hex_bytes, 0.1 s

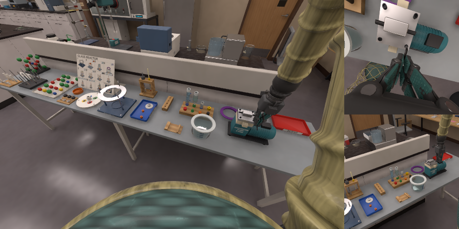R 449 491 430, 1 100 0, 93 -1 -36, 4. Base. Head 0 46. Camera 695, 0 72 70, 100 0 0

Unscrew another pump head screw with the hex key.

80980A7F97F77E478FFFF800800800800800
